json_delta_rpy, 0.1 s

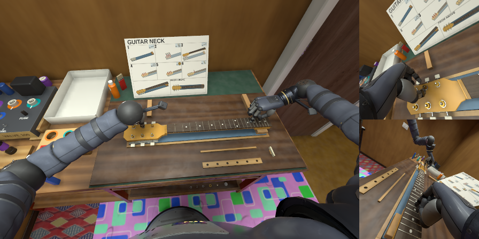R 469 -397 931, -7 34 -94, 9 94 33, 0, tips 21 44 80, 17 50 125, 6 43 75, -10 40 66, -22 39 60. L 526 91 945, 0 0 -100, -98 -19 0, 9, tips 15 -30 124, 15 -65 125, 6 -44 74, -10 -40 66, -21 -39 60. Base. Head -9 54. Camera 122 -12 1493, 58 -9 -81, -16 -99 0

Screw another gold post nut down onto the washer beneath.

{"left": {"grip": 0.09}}
